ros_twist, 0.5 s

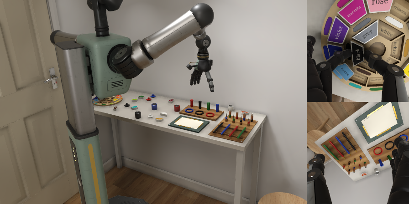R 522 -155 274, 0 0 -100, 0 100 0, 126, tips 0 -75 145, 23 74 147, 0 74 147, -23 74 147. L 202 654 32, 11 17 -98, 75 -66 -3, 19, tips 0 19 144, 23 -82 143, 0 -18 147, -23 -91 139. Base. Camera -399 -1347 797, 43 82 -38, 88 -48 -6

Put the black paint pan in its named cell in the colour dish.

right_twist: {linear: {x: 0.000, y: 0.000, z: 0.000}, angular: {x: 0.00, y: 0.00, z: 0.00}}
right_gripper: {position: 0.126}
right_thumb: {thumb_x: 0.000, thumb_y: 0.000, thumb_z: 0.000}
right_index: {index_x: 0.000, index_y: 0.000, index_z: 0.000}
right_middle: {middle_x: 0.000, middle_y: 0.000, middle_z: 0.000}
right_ring: {ring_x: 0.000, ring_y: 0.000, ring_z: 0.000}
left_twist: {linear: {x: 0.003, y: -0.002, z: 0.003}, angular: {x: 0.00, y: 0.00, z: 0.00}}
left_gripper: {position: 0.023}
left_thumb: {thumb_x: 0.000, thumb_y: 0.009, thumb_z: 0.000}
left_index: {index_x: 0.000, index_y: 0.000, index_z: 0.000}
left_middle: {middle_x: 0.000, middle_y: -0.015, middle_z: 0.001}
left_ring: {ring_x: 0.000, ring_y: 0.000, ring_z: 0.000}
cmd_vel: {linear: {x: 0.000, y: 0.000}, angular: {z: 0.000}}
